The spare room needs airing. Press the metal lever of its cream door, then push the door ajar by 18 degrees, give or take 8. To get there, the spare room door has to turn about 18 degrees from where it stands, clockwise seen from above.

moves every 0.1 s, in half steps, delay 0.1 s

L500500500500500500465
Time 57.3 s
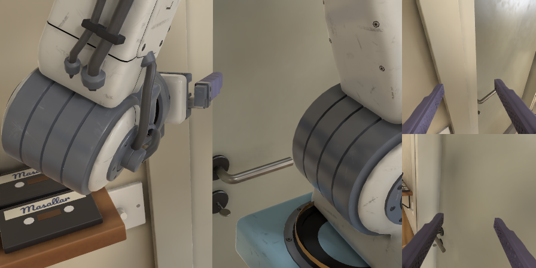C531 R597552437402507520520496598080e640480401 L492553369519529594598498481080e518474324

L511502504496506500500
L528506511488516500500
L550512516478528502500
L568518521469540503500
L581522523464546508500
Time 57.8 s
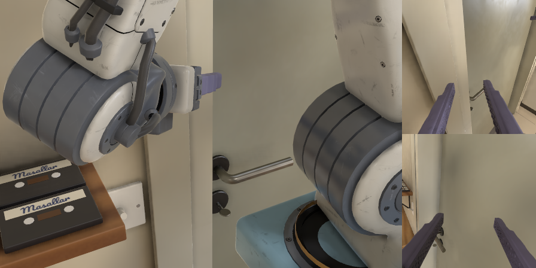C531 R597552437402507520520496598080e640480401 L498555371529537588595496470045e521473326

L586522522463550509500
L588522518464550512500
L589522517465552515500
L591524517468552521500
L594526519473554524500
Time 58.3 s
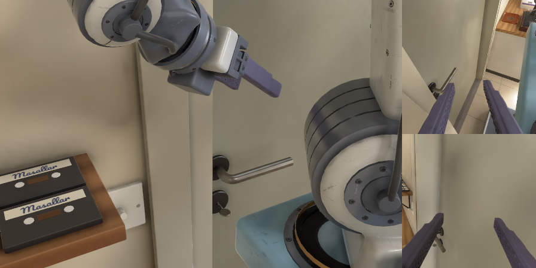C531 R597552437402507520520496598080e640480401 L517560376554562557578490438045e536472330

L593530526479556530500
L591534534486556534500
L582540549495552538500
L575542568507544542500
L562548584516532543500
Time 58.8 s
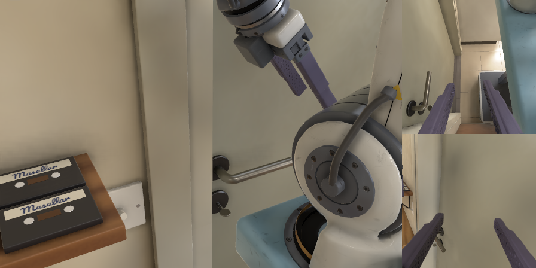C531 R597552437402507520520496598080e640480401 L537568384551582524547497412045e543472323

L550556593520520538500
L536566597519506533500
L523578597516494529500
L508586591515484531500
L495594584514476533500
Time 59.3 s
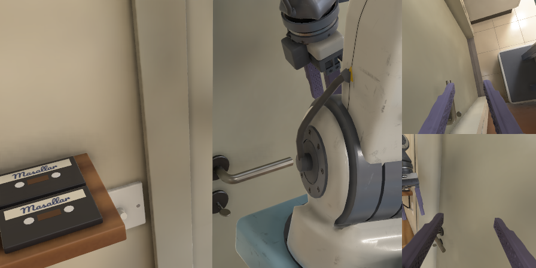C531 R597552437402507520520496598080e640480401 L546582405529591530536519409045e535472332

L481598569513470539500
L470598552511468547500
L459588533510470553500
L454576518508474557500
L455560507504478555500
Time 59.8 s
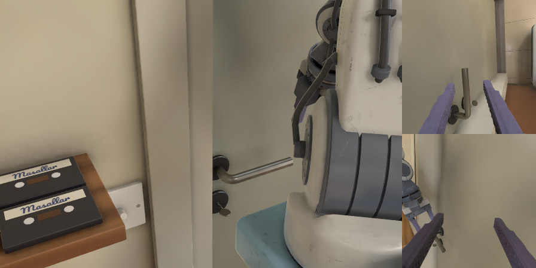C531 R597552437402507521520496598080e640480401 L541603418491591540544540419045e540477359

L463546501502484547500
L474528497501490535500
hold
L494504499
hold
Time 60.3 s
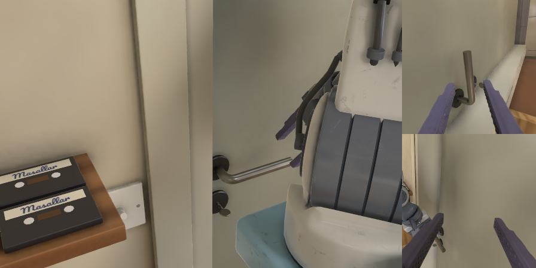C531 R597552437402507520520496598080e640480401 L535610418463584540538553424045e552486374

hold
L490526510
L480550523
L470574534
L467578539500500500495
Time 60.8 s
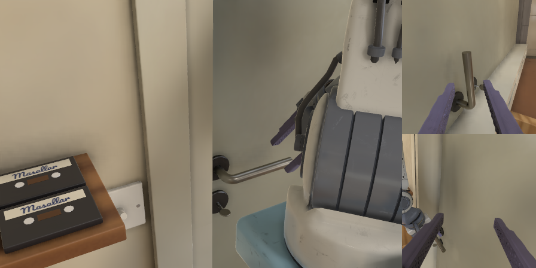C531 R597552437402507520520496598080e640480401 L532618421462584540538553424045e552492383

L468572533
L474558527
L485534515
L493514508
hold
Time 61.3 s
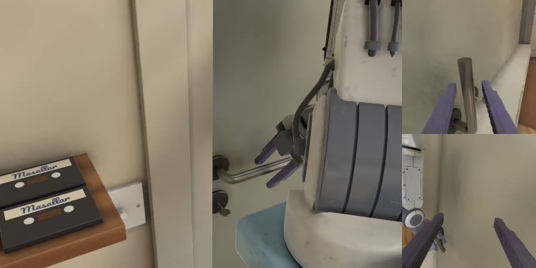C531 R597552437402507520520496598080e640480401 L527629427462584540538553424040e550502393

L500500500500500500460
L500500500
hold
hold
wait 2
L498510499494500511500
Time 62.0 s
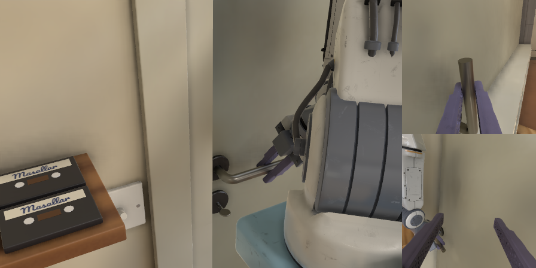C531 R597552437402507520520496598080e640480401 L527629427462584540538553424017e549503394

L495518497488500523500
L491528495484500534500
L489530496481500540500
L485532494480502541500
L484532491479502543500
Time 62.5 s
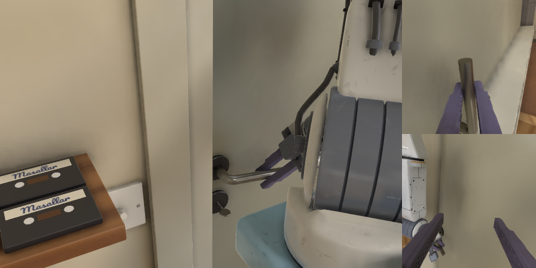C531 R597552437402507520520496598080e640480401 L526634426445578531527551419017e559513398

L481530489479502543500
L481528489481502540500
L479522497486504531500
L478514511489506519500
L473506533497510505500
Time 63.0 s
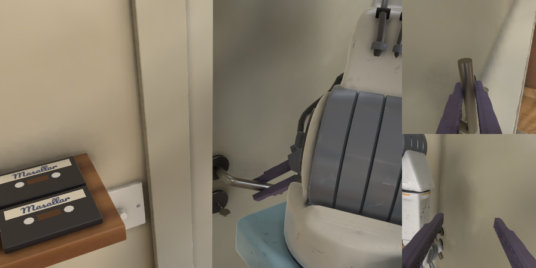C531 R597552437402507520520496598080e640480401 L522639425425562521513545412017e566527402

L468500555504514493500
L463492580511518481500
L461484597516522470500
L461480609517524464500
L464476612518524462500
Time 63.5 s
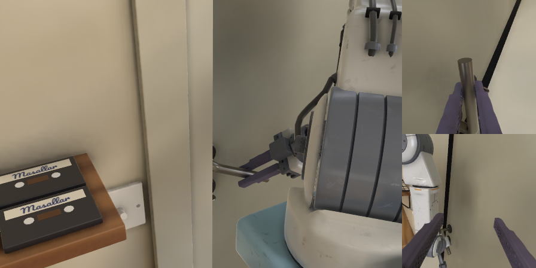C531 R597552437402507520520496598080e640480401 L515637440435568533509550414018e550520404

L467476612517522461500
L469474611517522461500
L475472605515520460500
L478472595514518462500
L482478575508514473500
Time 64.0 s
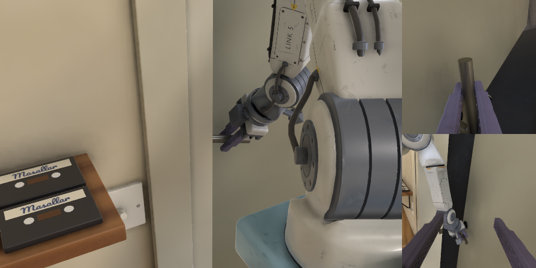C531 R597552437402507520520496598080e640480401 L508631464465579551511557419018e530513402

L486488554503510486500
L494496528
L499498511501502498500
hold
hold
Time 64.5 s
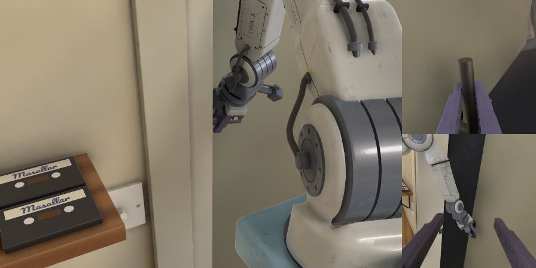C531 R597552437402507520520496598080e640480401 L505629474476580555512558420017e526514402

hold
L501500503500500500527
hold
hold
hold
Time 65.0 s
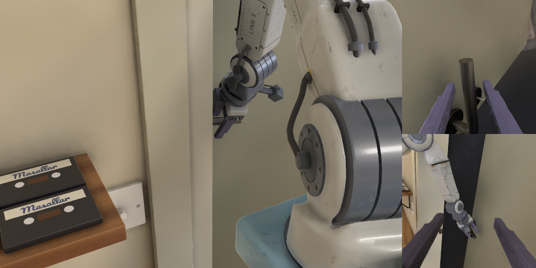C531 R597552437402507520520496598080e640480401 L506629474476580555512558420044e526514402

L502496496
L508480486
L515456472500500500519
L527430458
L538414448500500500518
L545412447
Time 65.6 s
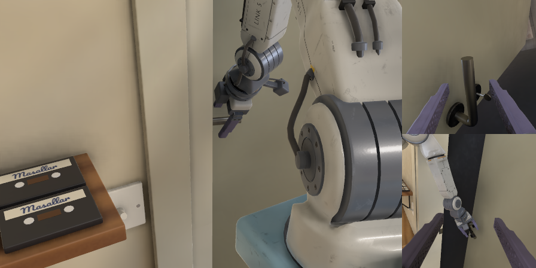C531 R597552437402507520520496598080e640480401 L508622470476580555512559420063e528508398

L546420452
L537438465
L527458476
L516478488
L507490495
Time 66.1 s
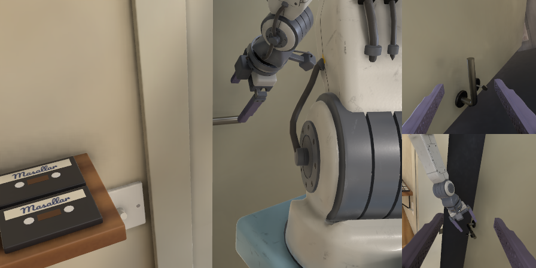C531 R597552437402507520520496598080e640480401 L517606460476580555512559420080e534493386

hold
hold
hold
hold
hold
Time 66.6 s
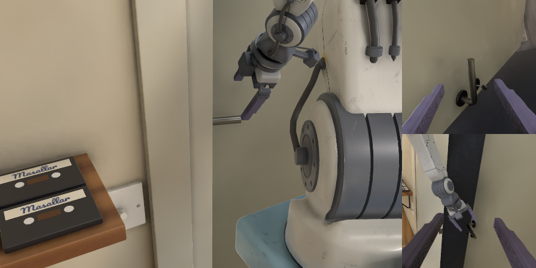C531 R597552437402507520520496598080e640480401 L518605459476580555512558420080e534492385

hold
hold
hold
hold
hold
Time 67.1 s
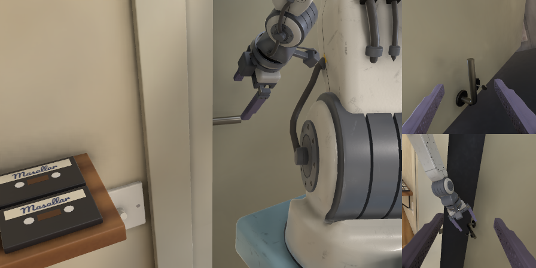C531 R597552437402507520520496598080e640480401 L518605460476580555512558420080e534492385

hold
hold
hold
hold
hold
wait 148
done
